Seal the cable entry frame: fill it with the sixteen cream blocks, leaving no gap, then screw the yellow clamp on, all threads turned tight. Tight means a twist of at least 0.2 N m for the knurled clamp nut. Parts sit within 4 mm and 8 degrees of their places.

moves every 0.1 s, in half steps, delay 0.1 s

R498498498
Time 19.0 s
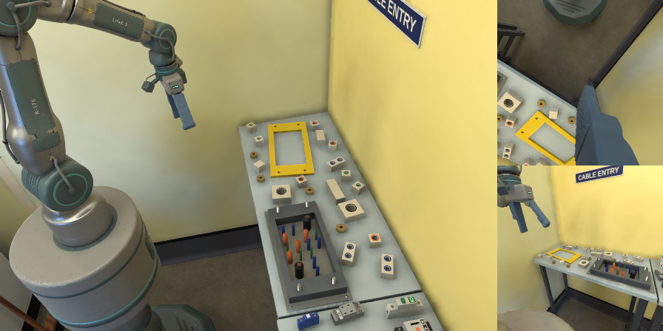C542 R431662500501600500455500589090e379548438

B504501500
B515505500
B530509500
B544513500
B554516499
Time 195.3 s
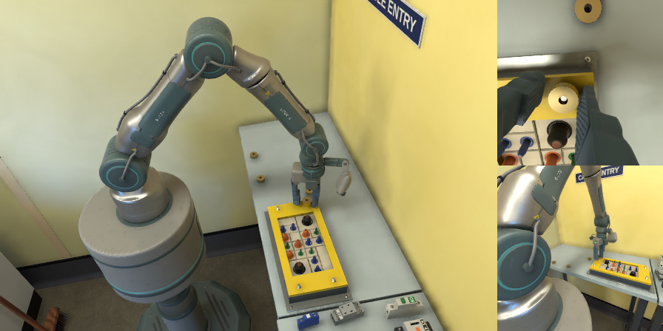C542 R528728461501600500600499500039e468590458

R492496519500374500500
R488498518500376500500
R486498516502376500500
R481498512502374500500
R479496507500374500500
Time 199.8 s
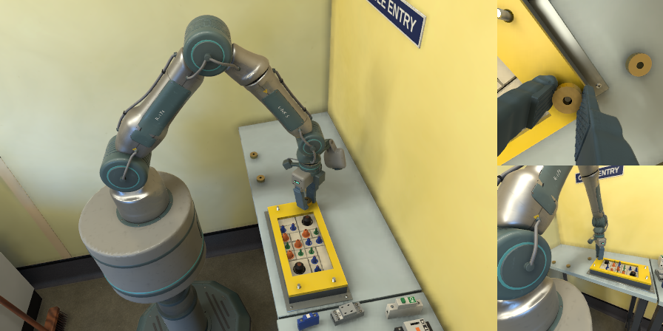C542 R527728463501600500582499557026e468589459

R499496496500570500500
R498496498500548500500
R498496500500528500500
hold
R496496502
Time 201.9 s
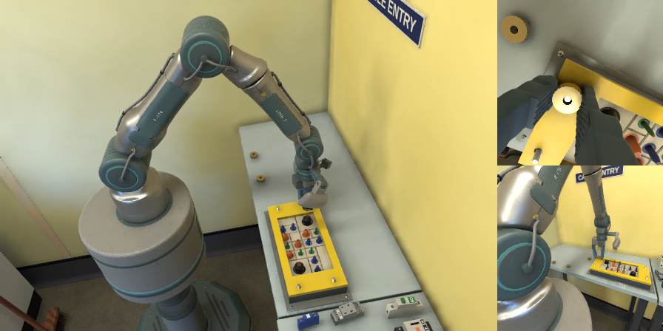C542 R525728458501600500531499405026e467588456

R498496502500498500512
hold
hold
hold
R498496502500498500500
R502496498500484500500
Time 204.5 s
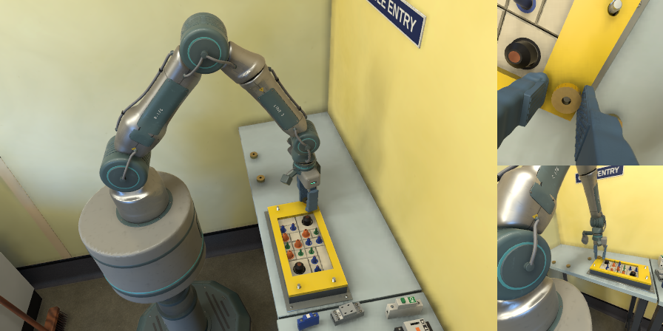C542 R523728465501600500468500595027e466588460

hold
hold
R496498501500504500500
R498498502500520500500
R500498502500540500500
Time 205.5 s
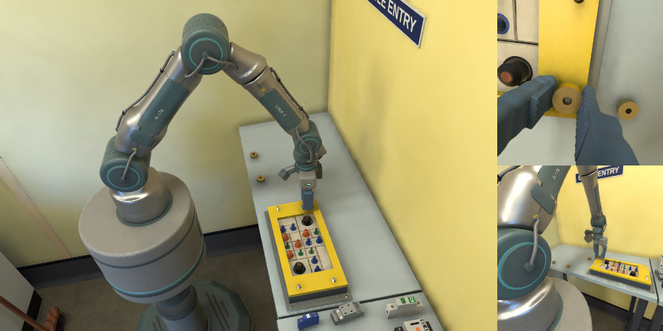C542 R524728465501600500504500600026e467588460

hold
hold
R498498500500526500500
R502496500500558500500
R506498497500586500500
R505498495500604500500
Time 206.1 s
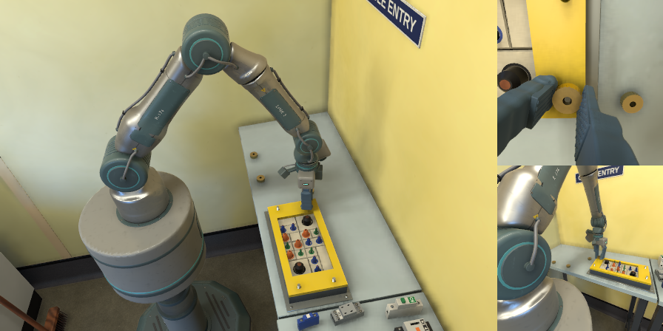C542 R525728465501600500530499595026e467588459

R505496493500612500500
R505496491500614500500
R503496490500614500500
R501496490500612500500
R499496490500598500500
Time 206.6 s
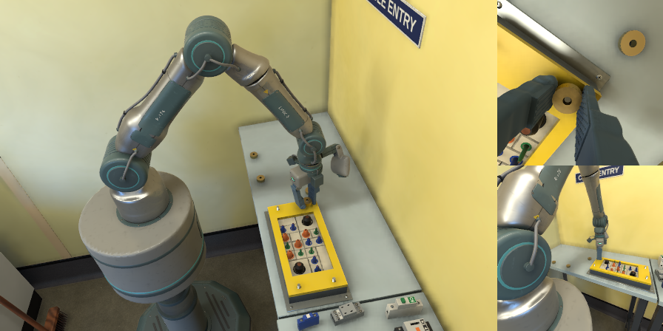C542 R527728462501600500596499527026e468589458

R497496492500582500500
R495496495500558500500
R496496499500538500500
R496496501500518500500
hold
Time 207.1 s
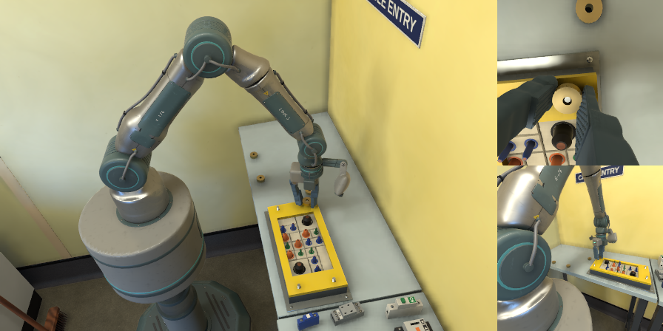C542 R527728460501600500596499473026e468589457

hold
R496496501500518500500
R496496499500538500500
R493496495500562500500
R491496495500578500500
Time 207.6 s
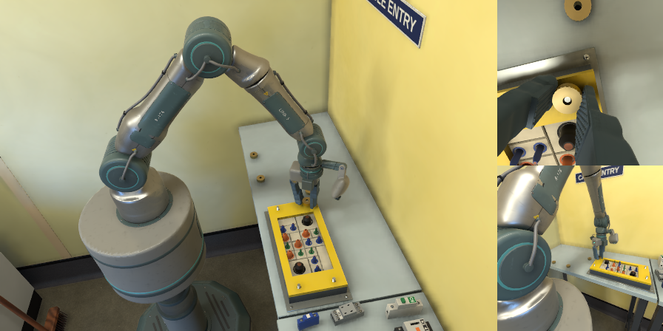C542 R527728460501600500589499454026e468589457

R489496495500586500500
R489496495502586500500
R490496497502572500500
R492496499502552500500
R494496501502528500500
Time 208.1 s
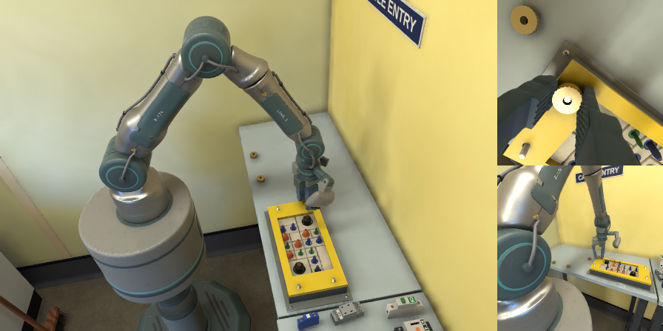C542 R525728458501600500539499408026e467588456

hold
hold
R496496502502500500512
hold
hold
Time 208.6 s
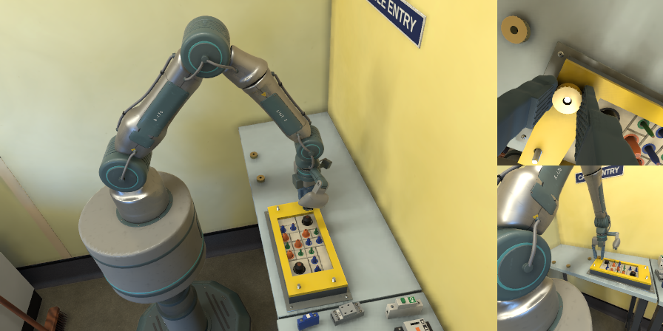C542 R525728458501600500531499405029e467588456

hold
R498496500500496500500
R502496498500482500500
R505496495500462500500
R510496501500428500500
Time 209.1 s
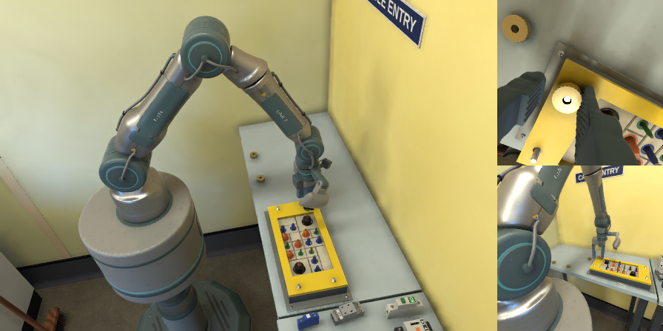C542 R525728458501600500538500408038e467588456

R511496507500398500500
R510498515500382500500
R508498517500380498500
R504498518500380498500
R498496518500380500500
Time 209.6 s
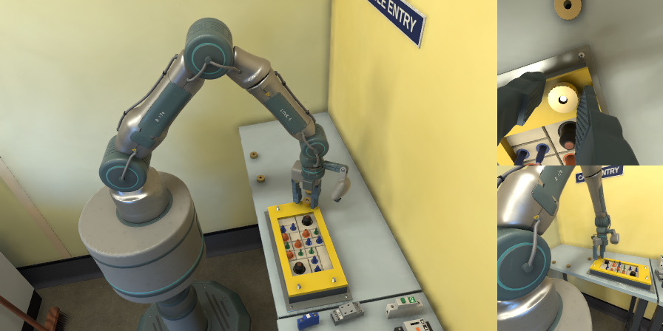C542 R528728460501600500597499475038e468590458

R494496519500380500500
R492496519502380500500
R488498518502380500500
R484498514500380500500
R481496510500380500500
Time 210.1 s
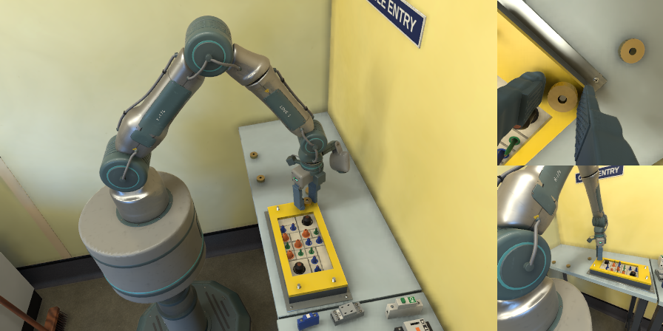C542 R527728465500600500569500573038e468589460

R481496508500380500500
R480498505500380500500
R480498501500388500500
R487498494502428500500
R495498491502472500462
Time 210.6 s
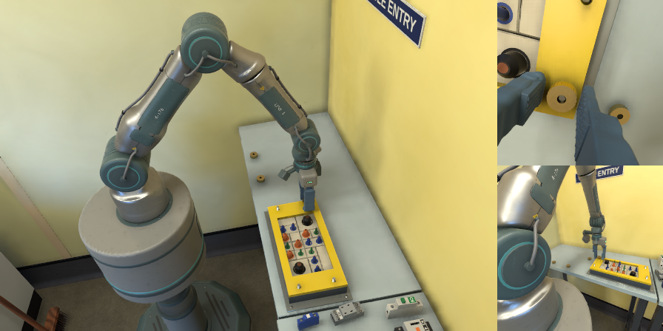C542 R522728466501600500474500596038e466587460

R501498494500496500500
hold
hold
R498498502500504500500
R500498502500524500500
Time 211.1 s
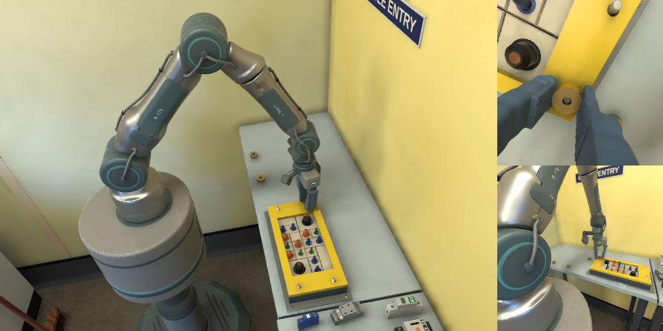C542 R523728465501600500469500595026e466588459

R502498502500552500500
R506498501500584500500
R510498501500604500500
R508498499500596500500
R506498497500572500500
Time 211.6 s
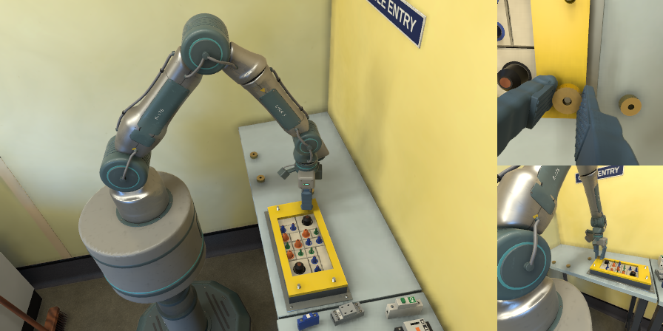C542 R525728465501600500531499595026e467588459

R502498500500540500500
hold
hold
hold
R500498498500528500500
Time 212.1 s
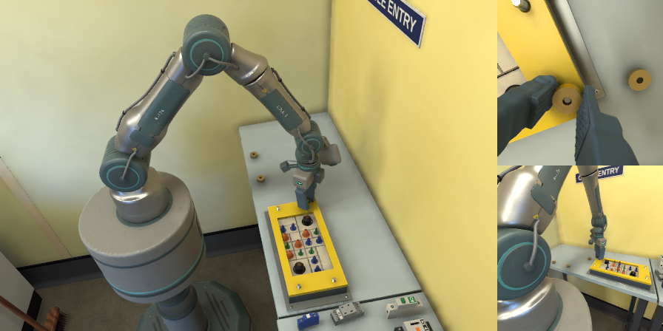C542 R525728464501600500553499585026e467589459

R501498496500558500500
R503498494500586500500
R503498492500602502500
R503498490500612502500
R498498488500614500500
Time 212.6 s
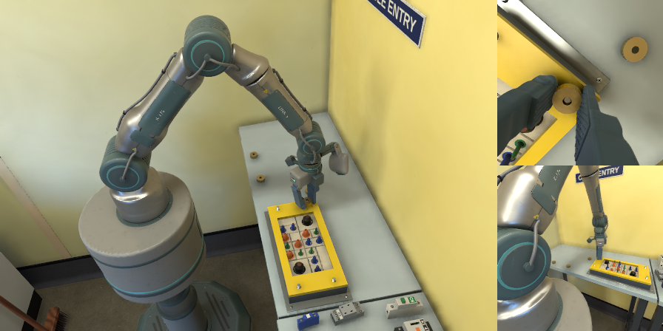C542 R527728463501600500594499535026e468589458

R497496488500614500500
R495496489500610502500
R493496491500598502500
R491496493500582500500
R491496495500558500500
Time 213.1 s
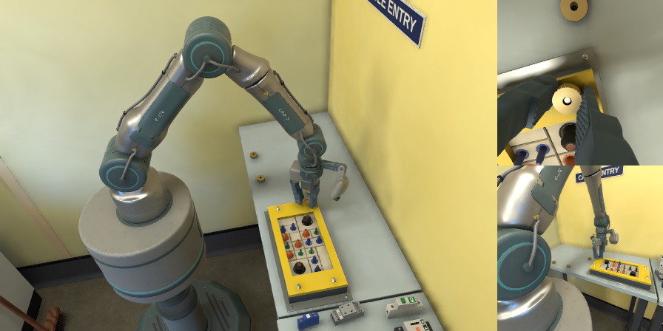C542 R527728460501600500584499445026e468589457

R494496497500538502500
R494496499500518500500
hold
hold
R494496499500524500500
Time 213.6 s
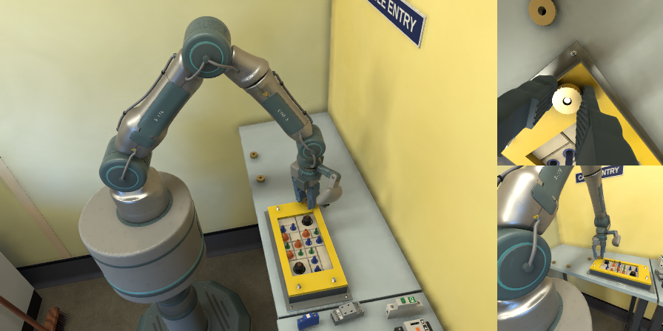C542 R526728459501600500568499427026e467589457

R492496497500548500500
R490496497500560500500
R490496497502556500500
R492496499502536500500
hold
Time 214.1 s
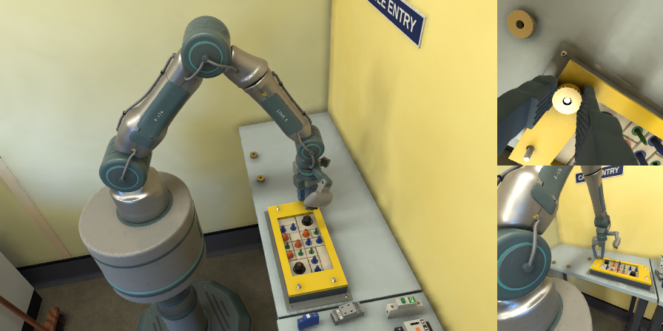C542 R525728458501600500534499406026e467588456

R496496501500502500500
hold
hold
R496496501502500500512
hold
hold
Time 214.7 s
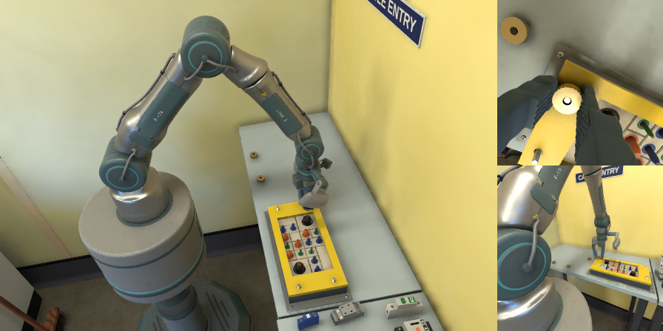C542 R525728458501600500530500405028e467588456

R496496502500498500500
R498496502500496500500
R502496498500482500500
R505496495500462500500
R510496501500430500500
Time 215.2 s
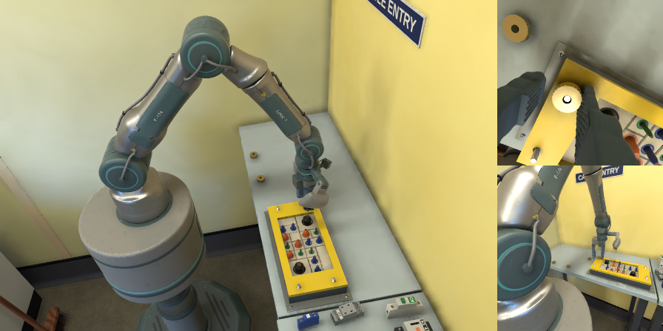C542 R525728458501600500538500408038e467588456

R511498509500400500500
R510498515500384500500
R508498515500382500500
R504496518500382498500
R498498518500382498500
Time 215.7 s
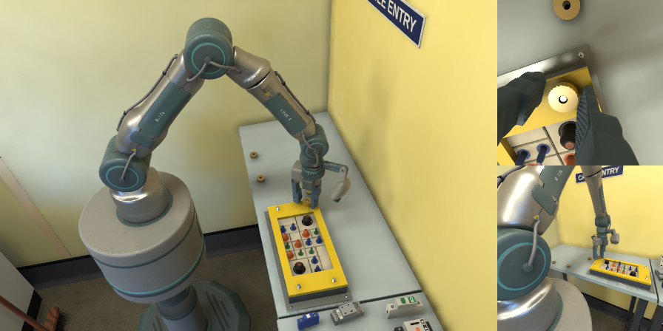C542 R528728460500600500596500473038e468590457

R494496519500382500500
R492496517500382500500
R490498517502382500500
R486498516502382500500
R483496512500382500500
